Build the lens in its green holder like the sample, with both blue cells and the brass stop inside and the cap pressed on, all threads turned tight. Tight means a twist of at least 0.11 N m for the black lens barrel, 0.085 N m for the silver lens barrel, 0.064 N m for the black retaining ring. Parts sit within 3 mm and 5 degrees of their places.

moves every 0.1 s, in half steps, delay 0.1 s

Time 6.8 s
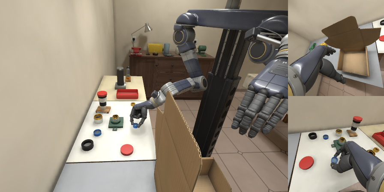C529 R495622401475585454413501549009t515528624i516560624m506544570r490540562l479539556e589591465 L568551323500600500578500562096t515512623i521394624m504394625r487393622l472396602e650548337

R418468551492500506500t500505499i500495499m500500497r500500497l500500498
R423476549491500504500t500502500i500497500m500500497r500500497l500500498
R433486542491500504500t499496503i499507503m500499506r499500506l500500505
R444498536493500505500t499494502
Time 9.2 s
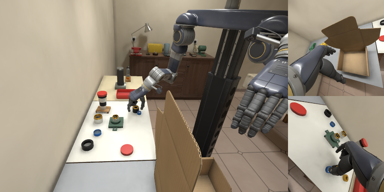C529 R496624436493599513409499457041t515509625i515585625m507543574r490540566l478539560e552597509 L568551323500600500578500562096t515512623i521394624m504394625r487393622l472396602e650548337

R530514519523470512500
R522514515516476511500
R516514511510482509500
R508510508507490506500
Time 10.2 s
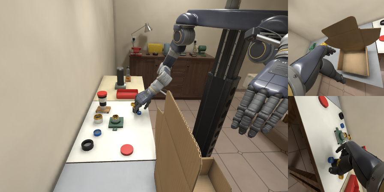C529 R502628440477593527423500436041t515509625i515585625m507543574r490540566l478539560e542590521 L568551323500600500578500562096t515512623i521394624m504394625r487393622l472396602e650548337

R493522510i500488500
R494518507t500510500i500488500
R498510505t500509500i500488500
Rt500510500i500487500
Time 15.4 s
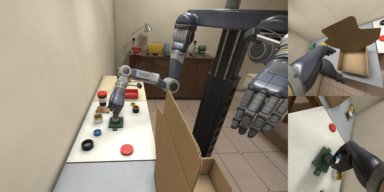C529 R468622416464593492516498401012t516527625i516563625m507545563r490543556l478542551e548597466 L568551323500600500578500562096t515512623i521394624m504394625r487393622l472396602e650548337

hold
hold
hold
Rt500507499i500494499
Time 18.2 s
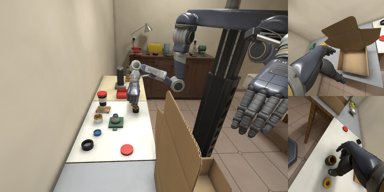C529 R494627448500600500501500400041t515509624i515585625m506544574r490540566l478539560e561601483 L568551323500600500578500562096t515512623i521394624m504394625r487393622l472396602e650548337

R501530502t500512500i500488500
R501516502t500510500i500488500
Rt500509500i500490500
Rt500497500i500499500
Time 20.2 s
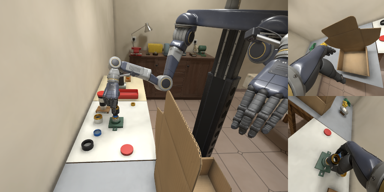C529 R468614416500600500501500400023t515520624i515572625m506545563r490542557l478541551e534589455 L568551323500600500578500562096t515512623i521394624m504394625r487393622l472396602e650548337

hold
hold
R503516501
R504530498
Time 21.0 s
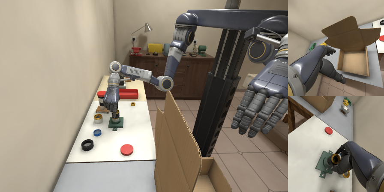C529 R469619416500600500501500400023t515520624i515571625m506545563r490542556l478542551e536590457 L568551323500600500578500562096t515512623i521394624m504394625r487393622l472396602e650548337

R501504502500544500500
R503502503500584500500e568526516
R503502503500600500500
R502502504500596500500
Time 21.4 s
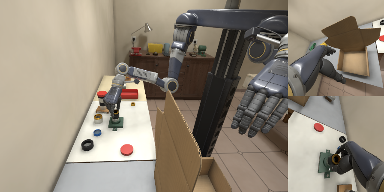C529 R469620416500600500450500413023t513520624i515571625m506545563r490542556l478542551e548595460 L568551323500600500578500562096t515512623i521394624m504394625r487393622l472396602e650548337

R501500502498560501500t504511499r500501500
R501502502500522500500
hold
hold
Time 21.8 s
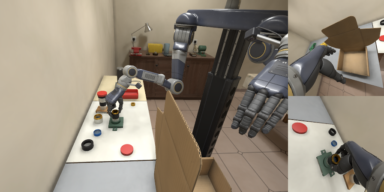C529 R468620416500600500429500430023t515520624i515571625m506545563r490543556l478542551e552596462 L568551323500600500578500562096t515512623i521394624m504394625r487393622l472396602e650548337

Rt501508499i501491499
Rt500503500i500497500
R503502503500502500500t500499500i500501500
R502502499t500498500i500502500
R499502487t500497500i500503500
R498498475500498500500t500496500i500504500
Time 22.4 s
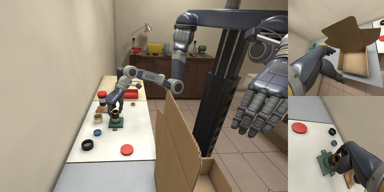C529 R469620416500600500428500430026t514519624i515574625m506545563r490543556l478542551e552596462 L568551323500600500578500562096t515512623i521394624m504394625r487393622l472396602e650548337

R497498469t501490500i500512500m500499505r500498503l501498503
R494498467t502482499i500519500m500499506r500499503l500499503
R491494474t502481499i500518500m500500506r500498506l501498506
R487492480t502485498m500500506r500499504l500499504
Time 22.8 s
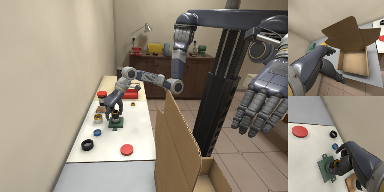C529 R467620408500600500429500430052t515500624i514590626m506544568r490542559l478541553e550594457 L568551323500600500578500562096t515512623i521394624m504394625r487393622l472396602e650548337

R483494486t500498500m500499505
R478496490t500505501i501501500m500499504r500500502l500500502
R477500488t499506501m500500502r500500502
R475500487t496508501r500500502l501500502
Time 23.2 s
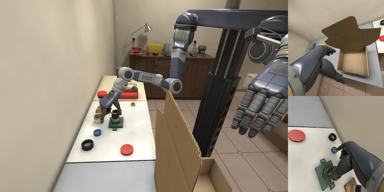C529 R464619405501600500429500430066t519489623i515597626m506543573r490541563l478540557e547592454 L568551323500600500578500562096t515512623i521394624m504394625r487393622l472396602e650548337

R471500498t493509501r500500502
R467500510t491507501
R470500522t488506501
R477504532t485502500
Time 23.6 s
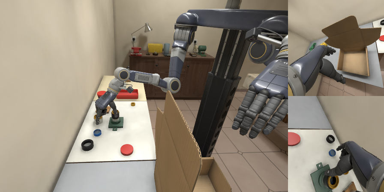C529 R458619402500600500428500430054t524501625i515597626m506544574r490541565l479540559e543589451 L568552322500600501578500562096t515512623i521394624m504394625r487393622l472396602e650548337

R491506539t485495499
R502506540t490490498
R517504534t496486498
R526502524t501487498
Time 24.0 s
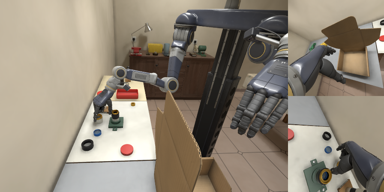C529 R455619409500600500429500430049t507506625i515597626m506544574r490541565l479540559e542590453 L568551323500600500578500562096t515512623i521394624m504394625r487393622l472396602e650548337

R531500510t505489498e522510510
R530500500t507492499e521508504
R526500489t510496500
R520500480t510500501
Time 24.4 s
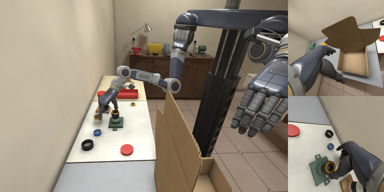C529 R461620411500600500429500430064t506491622i515597626m506544574r490541565l479540559e547593456 L568551323500600500578500562096t515512623i521394624m504394625r487393622l472396602e650548337

R510498474t509504502
R500498470t507506502
R488500473t503509502
R479500481t500511502
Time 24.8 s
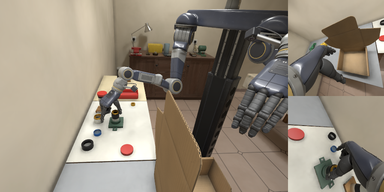C529 R464620405500600500429500430068t520488623i515597626m506544574r490541565l479540559e547592453 L568551323500600500578500562096t515512623i521394624m504394625r487393622l472396602e650548337

R471498493t497511502
R467500506t493509502
R470500517t490506501
R477502528t488502500
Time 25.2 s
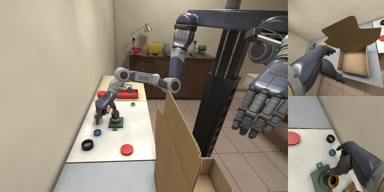C529 R459619402501600500429500430056t526499625i515597626m506544574r490541565l479540559e544590451 L568552323500600501578500562096t515512623i521394624m504394625r487393622l472396602e650548337

R487504536t486497499
R498506540t488491498
R512506536t492485498
R523504527t498483498
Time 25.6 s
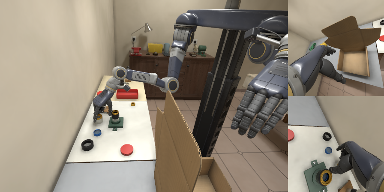C529 R455619408500600500429500430045t511510625i515597626m506544574r490541565l479540559e542590452 L568552323500600500578500562096t515512623i521394624m504394625r487393622l472396602e650548337

R531502515t503485498
R532500503t507489499
R528500490t510494500
R522500481t510499501
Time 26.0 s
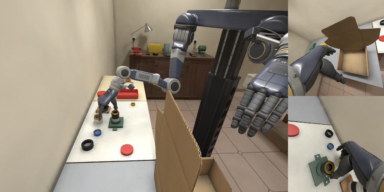C529 R461620412500600500429500430064t506491622i515597626m506544574r490541565l479540559e546593456 L568551323500600500578500562096t515512623i521394624m504394625r487393622l472396602e650548337

R513500475t509503501
R503500472t507507502
R490498476t504509502
R480498480t501510502
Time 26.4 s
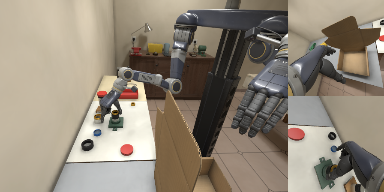C529 R464620406500600500429500430068t518487622i515597626m506544574r490541565l479540559e548593455 L568551323500600500578500562096t515512623i521394624m504394625r487393622l472396602e650548337

R472500491t497510502
R468500501t494509502
R470500516t491506501
R475500526t489504500
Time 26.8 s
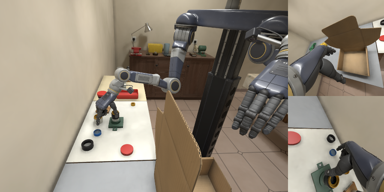C529 R459620402501600500429500430056t525499625i515597626m506544574r490541565l479540559e543590451 L568552323500600500578500562096t515512623i521394624m504394625r487393622l472396602e650548337

R483504536t486498499
R494504540t487492499
R508506538t489486498e511508510
R520506535t494482498
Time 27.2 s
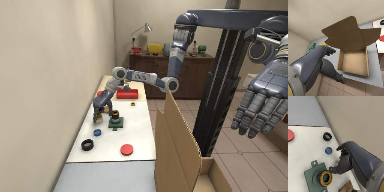C529 R455619408500600499429499430043t513513626i515597626m506544574r490541565l479540559e543590453 L568552323500600500578500562096t515512623i521394624m504394625r487393622l472396602e650548337

R521506539t496477497
R521504537t504478497
R517500530t506489498
R514500522t506502501
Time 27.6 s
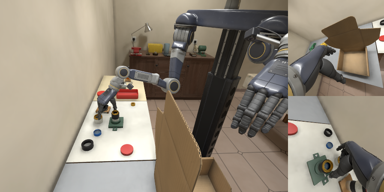C529 R459620414500600500429500430063t508492623i515597626m506544574r490541565l479540559e546593456 L568551323500600500578500562096t515512623i521394624m504394625r487393622l472396602e650548337

R510500513t505507502
hold
hold
hold
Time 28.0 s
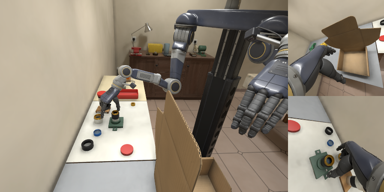C529 R461620417500600500429500430061t514495624i515597626m506544574r490541565l479540559e548594458 L568551323500600500578500562096t515512623i521394624m504394625r487393622l472396602e650548337

R529502501t501509500i500492500
R551504497t500513500i499489500
R537500499t500512500i500490500
R513498501t500512500i500490500
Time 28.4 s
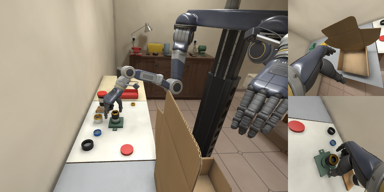C529 R467621416500600500429500430048t515503624i515590626m506544574r490541565l479540559e552596462 L568551323500600500578500562096t515512623i521394624m504394625r487393622l472396602e650548337

R501500502499502498500t500511500i500490500
R499502503500504500500t500511500i500489500
R499500503500504500500t500509500i500488500
Rt500509500i500488500
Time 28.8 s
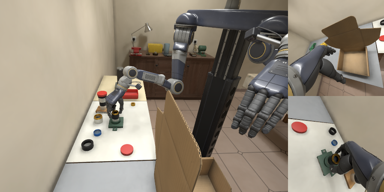C529 R469621416500600500428500431028t515517624i515577626m506544574r490541565l479540559e553596463 L568551323500600500578500562096t515512623i521394624m504394625r487393622l472396602e650548337

R501498502500502500500t500499500i500497499
R501498502500504500500t501508498i502488497m500500499r500500499
Rt502519495i503478493m500500497r500500497l500500497
R502498504498506501500t503527492i504471490
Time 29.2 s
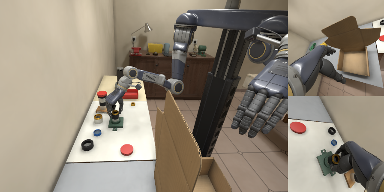C529 R468621416500600500426500433022t515520624i515572626m506544574r490541565l479540559e553596463 L568551323500600500578500562096t515512623i521394624m504394625r487393622l472396602e650548337

R502498504498524501500i504472491m500500497r500500497l501500497
R502498504500546500500t503528492i504471490m500500497r500500497l501501498
R502498504500560500500m500500497l501501498
R502498504500566500500t507527492i503470490m500500497r500500497l500500498
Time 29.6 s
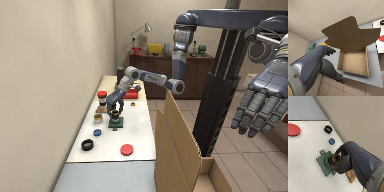C529 R469621416500600499415500447021t512522624i516571625m506544570r490541561l479540555e555597463 L568551323500600500578500562096t515512623i521394624m504394625r487393622l472396602e650548337

R500498504500566500500t509527492m500500497l500500498e513490470
R501498506500558500500t511527492m500500497r500501497l500500498
R502498505502536499500
Rt516527492m500500497l500501498
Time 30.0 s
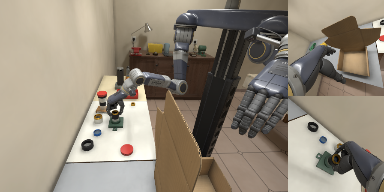C529 R468621416500600499400499491020t506522623i519571626m506544566r490541558l479540553e558595459 L568551323500600500578500562096t515512623i521394624m504394625r487393622l472396602e650548337

Rm500501498r500501499
hold
R503498497499504498500t515527492m500501499r500501499
R503498497499528498500
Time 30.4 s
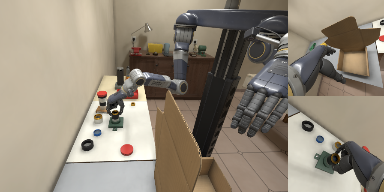C529 R468621417500600500400500497020t509523624i518571626m506545563r490542557l478541551e558595458 L568551323500600500578500562096t515512623i521394624m504394625r487393622l472396602e650548337

R503498497500548500500
R504498494498536501500t516528491i501472490
hold
Rt517528491i503474491
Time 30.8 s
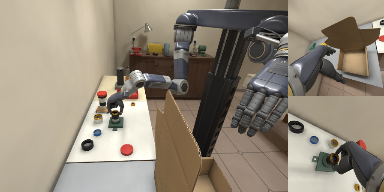C529 R468621418499600500402499521020t510522624i514569625m506545563r490543556l478541551e558593454 L568551323500600500578500562096t515512623i521394624m504394625r487393622l472396602e650548337

hold
R500500500500500500500
hold
Rt512527491i504477492
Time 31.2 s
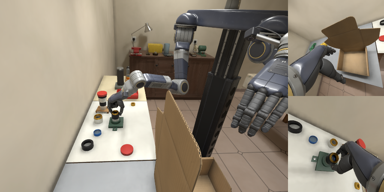C529 R469621419500600501402499522018t516523624i515567625m506545563r490543556l478541551e558593454 L568551323500600500578500562096t515512623i521394624m504394625r487393622l472396602e650548337

hold
Rt509523493i503480494
R500498485t504510498i501492498
R500498480497500499500t500499500i500501500
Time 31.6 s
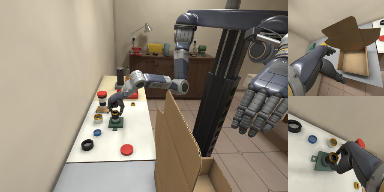C529 R469621419500600501402499522019t515522624i515568625m506545563r490543556l478541551e558593454 L568551323500600500578500562096t515512623i521394624m504394625r487393622l472396602e650548337

R500498480t501498500i500501500
R502496486t502497500i500501500
R502478495t502498500i500501500
R503456503t501492500i501507500m500499504r500500503l500500502
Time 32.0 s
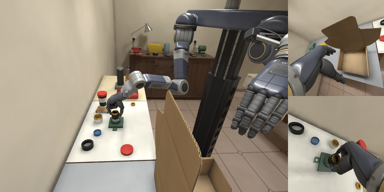C529 R468620416500600500403500522025t515519624i514574625m506545563r490543556l478541551e557593453 L568552323500600500578500562096t515512623i521394624m504394625r487393622l472396602e650548337

R514460531492512501500t500487500i501515499m500499506r500499504l500499503
R527482567486526504500i501513500m500500506r500497504l501498506
R537506593483536505500m500500506r500498505
R542518606481540506500t500498500i500501500m500500505r500499505l500500503
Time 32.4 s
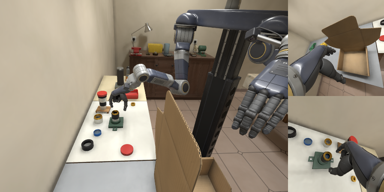C529 R473614425497600493406500535044t515507624i515587625m506544569r490540561l479540556e559594456 L568551323500600500578500562096t515512623i521394624m504394625r487393622l472396602e650548337

R545526611482540508500m500499504l500500502
R545528611482540510500l500500502
R541528604484538509500r500500502
R537530595487534510500
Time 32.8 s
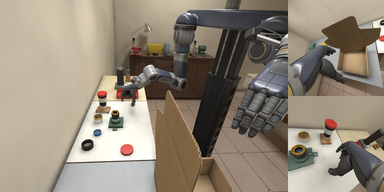C529 R484620450484597481423500564044t515506624i515587625m506543574r490540565l479539559e563600496 L568551323500600500578500562096t515512623i521394624m504394625r487393622l472396602e650548337

R533532584489532509500
R529530570490528507500
R523528553492524506500
R517528538494518507500e500478546
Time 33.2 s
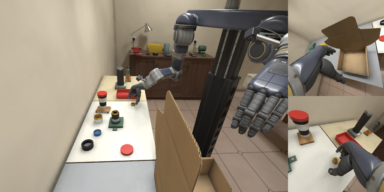C529 R490627466472594478439501579044t515506624i515587625m506543574r490540566l479539559e562593520 L568551323500600500578500562096t515512623i521394624m504394625r487393622l472396602e650548337

R510520522497510503500e498488525
R504506509e500496504
R502500504500502500500e501500497
hold
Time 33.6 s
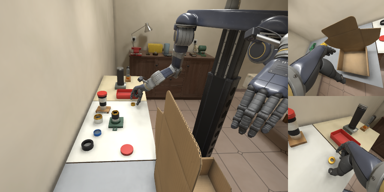C529 R491629468469593478443500582044t515506624i515587625m506543574r490540566l479539559e562591523 L568551323500600500578500562096t515512623i521394624m504394625r487393622l472396602e650548337

hold
R497510497t500503500i500496500
R491518495t500512500i500488500
R491518495502500499500t500512500i500487500
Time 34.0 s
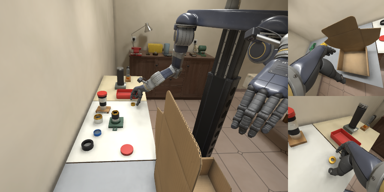C529 R490631468469593479443500582038t515510624i515582625m506543574r490540566l479539559e562592522 L568551323500600500578500562096t515512623i521394624m504394625r487393622l472396602e650548337

R495516498t500511500i500488500
Rt500509500i500488500
R501502502t500508500i500488500
Rt500509500i500495500
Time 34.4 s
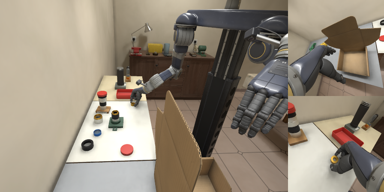C529 R489633467470593479443500582017t515523624i515567625m506543574r490540566l479539559e562593521 L568551323500600500578500562096t515512623i521394624m504394625r487393622l472396602e650548337

Rt500509500i501495500
R500496500t500501499i501496499r500500499
R496480491498498501500t500503498i501490497m500500498r500500497l500500498
R492462477497496503500t501505498i502489497m500500497
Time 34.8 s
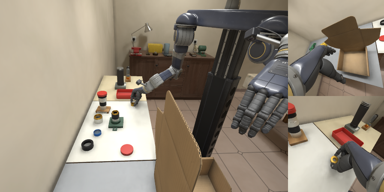C529 R489633467470593479443500582015t515525624i515566626m506543574r490540566l479539559e562593521 L568551323500600500578500562096t515512623i521394624m504394625r487393622l472396602e650548337

R485452456495496504500t501509498i501490497m500500497r500500497l501501497
R476448436495494504500t501510498i501492498m500500497r500500497
R470446421496494506500m500500497r500500497l501501498
R468450412495494509500m500500497r500500497l500500498
